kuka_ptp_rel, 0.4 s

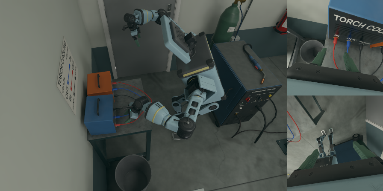R joints 153 36 -104 76 -53 115 -136, 497 -250 1131, -31 1 -95, 0 -100 -1, 110. L joints 143 72 -111 113 -108 67 -126, 560 401 961, 53 7 -85, 15 -99 1, 56. Torso joints 369. Base. Camera 412 1012 2049, 2 -60 -80, -100 -3 -1

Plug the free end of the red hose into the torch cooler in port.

L: PTP_REL {A1 5.56, A2 1.59, A3 -1.25, A4 3.07, A5 2.83, A6 3.57, A7 -0.06}
L: GRIP(59.8)
